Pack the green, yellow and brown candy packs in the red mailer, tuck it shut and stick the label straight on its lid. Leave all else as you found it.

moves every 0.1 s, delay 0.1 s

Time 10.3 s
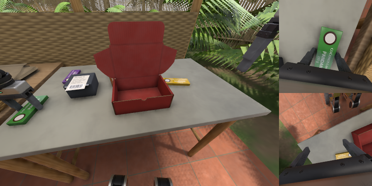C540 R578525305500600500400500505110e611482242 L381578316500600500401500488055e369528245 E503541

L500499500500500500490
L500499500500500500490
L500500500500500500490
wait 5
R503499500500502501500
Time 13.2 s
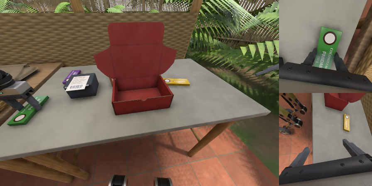C540 R610550317436574523476453585110e628536239 L381578316500600500401500488055e369528245 E503541

R461514536489500507500e486513544
R457509535489499504500e483507545
R454505534489499500500e481499545
R454501532489500497500e479492544
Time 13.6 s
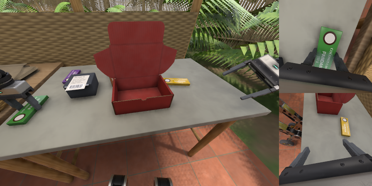C540 R593557333428569511481466592110e622541259 L381578316500600500401500488055e369528245 E503541

R455498531488501494500e476485541
R458496529489503492500e474482540
R462495527490506489500e473480536
R466495526490509487500e473476530
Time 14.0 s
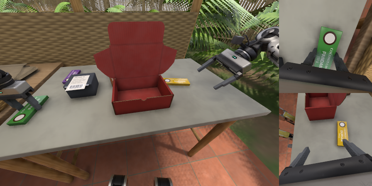C540 R574556346434575499481485597110e611536278 L381578316500600500401500488055e369528245 E503541

R471493524492511486500e472474527
R476492522494512485500e473475522
R481491520496512486500e475475517
R486490518498512487500
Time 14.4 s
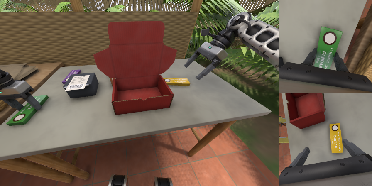C540 R561554357451587496494501600110e599525290 L381578316500600500401500488055e369528245 E503541

R490490515499512488500
R492491512500510489500e483483506
R494491510501508491500e486484504
R496492508501507494500e489487503
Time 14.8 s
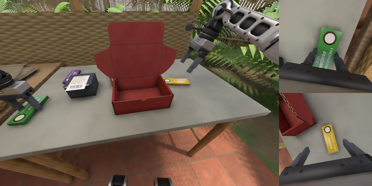C540 R556550363467595501512503599110e590517295 L381578316500600500401500488055e369528245 E503541

R498495505501505496500e494493502
R500497503
hold
hold
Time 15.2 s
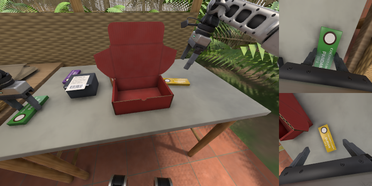C540 R555547366474596505519500598110e587513296 L381578316500600500401500488055e369528245 E503541

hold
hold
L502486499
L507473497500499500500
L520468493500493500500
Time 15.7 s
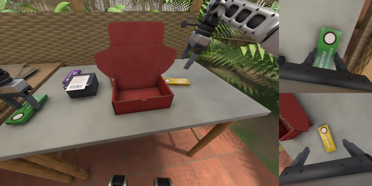C540 R555547366474596505519500598110e587513296 L381574316500600500401500487055e369528245 E503541

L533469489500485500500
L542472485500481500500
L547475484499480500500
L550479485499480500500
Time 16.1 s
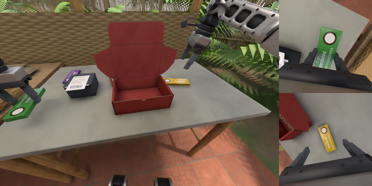C540 R555547366474596505519500598110e586513296 L396561311500600500406500466055e369527246 E503541

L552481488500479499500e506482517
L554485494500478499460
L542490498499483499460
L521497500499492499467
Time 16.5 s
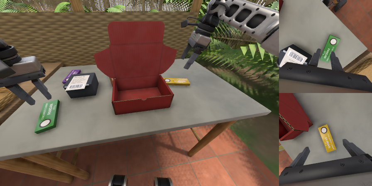C540 R555547366474596505519500598110e586513296 L418553307499600500421500439018e371519253 E503541

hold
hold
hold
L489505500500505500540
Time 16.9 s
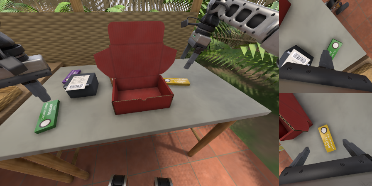C540 R555547366474596505519500598110e586513296 L421553307500600500423500436000e373516256 E503541

L479511500500509500540
L475513500500511500540
L476512501500511500540
L480509501500509500540
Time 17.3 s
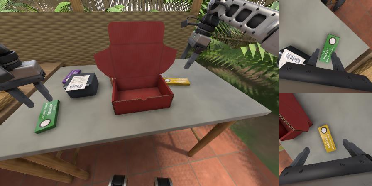C540 R555547366474596505519500598110e586513296 L413557307500600500416500447055e371521252 E503541

L486507500500506500500
L493503500
L498501500
hold
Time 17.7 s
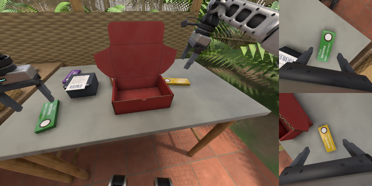C540 R555547366474596505519500598110e586513296 L407560307500600500412500453080e370524248 E503541

hold
L498515503
L496529506
L496532505
L497526503
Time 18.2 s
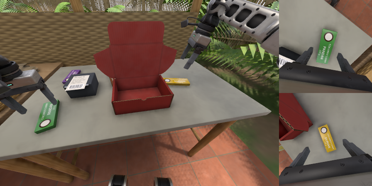C540 R555547366474596505519500598110e586513296 L407566308500600500412500453080e370525248 E503541

L499522501
L500519500
L500511500
hold
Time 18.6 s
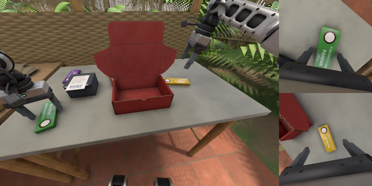C540 R555547366474596505519500598110e586513296 L406576309500600500412500453080e370527247 E503541

hold
L500500500500501501460
L500500500500501501460
L500500500500500500460
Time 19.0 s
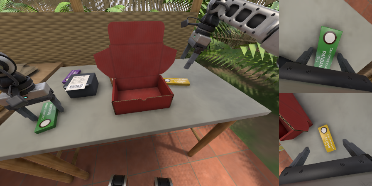C540 R555547366474596505519500598110e586513296 L406577309500600500412500453079e370527247 E503541

L500500500500499500460
L500500500500500500490
L500500500500500500490
L500500500500500500490
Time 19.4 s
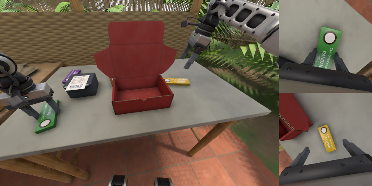C540 R555547366474596505519500598110e586513296 L406577309499600500412499453055e370527247 E503541

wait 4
L502487500
L505473500500499500500
L514465499500494500500
L523463498500489500500
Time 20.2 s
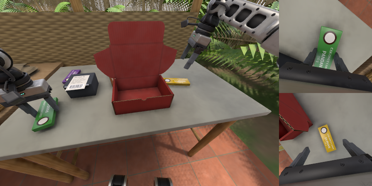C540 R555547366474596505519500598110e586513296 L407572309500600500412500453055e370526248 E503541

L532462497500486500500e506478519
L537463497500483500500
L540465497500482500500
L542468498500482499500
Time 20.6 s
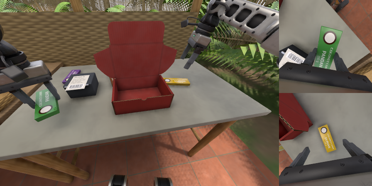C540 R555547366474596505519500598110e586513296 L420555308499600500423500436055e372517256 E503541

L545473502500482499500
L549480506500481499500e526465530
L551489510500480500500
L551497514500481500500
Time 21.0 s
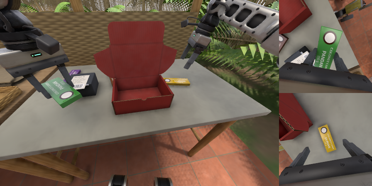C540 R555547366474596505519500598110e586513296 L439544308499600500444500417055e381504269 E503541

L550505517500482499500
L550509518500482499500e539482530
L550510519501482499500e542484528
L550510519501483499500e544489527
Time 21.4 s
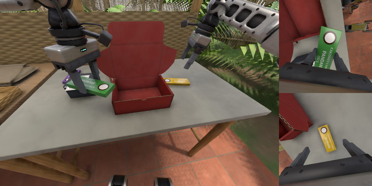C540 R555547366474596505519500598110e586513296 L461545315499600499469499405055e397494283 E503541

L550510519500483499500e545493525
L549510519500482499500e547496523
L549510519501483500500e548498519
L546510518501484500500e547500516
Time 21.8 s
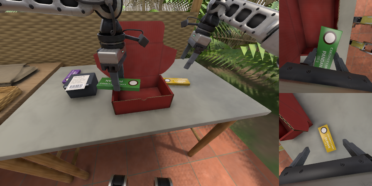C540 R555547366474596505519500598110e586513296 L483549323499600499495499400055e417490294 E503541

L538508515501486499500
L528505512501490499500
L515503507
L505501503500498500500
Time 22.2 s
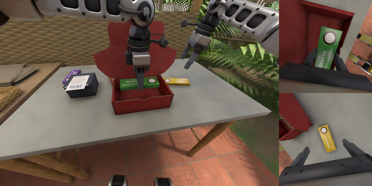C540 R555547366474596505519500598110e586513296 L499552329500600500515500401055e434490299 E503541

hold
hold
L499500500
hold
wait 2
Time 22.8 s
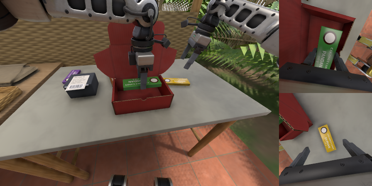C540 R555547366474596505519500598110e586513296 L501553330500600500517500401055e436491300 E503541

R499514501500497500470 L500515501
R498528502500495500500 L500531502
R498536503500494500500 L500538503
R498535502500493500500 L500536502500501499500
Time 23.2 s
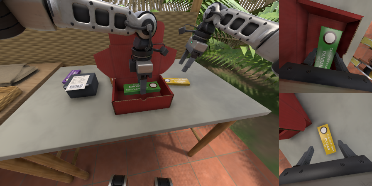C540 R554555366474596503514500599080e587516296 L501562330499600499517500401055e436494301 E503541

R498534502500493500500 L500529501
R498532502500495499500 L499521501
R498526501501497499500 L500516500
R498521500 L500513500500500500519
